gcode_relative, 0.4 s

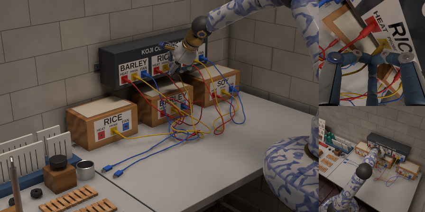R 732 -6 1002, 64 -5 -77, 32 -89 32, 0, tips 0 -9 133, 5 3 130, -7 6 133. Base. Camera -499 1107 1548, 70 -60 -38, -65 -76 -1

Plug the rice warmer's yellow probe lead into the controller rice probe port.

G91 G1 X5.5 Y0.7 Z0.2 A-0.2 B-7.5 C0.2 S0.0
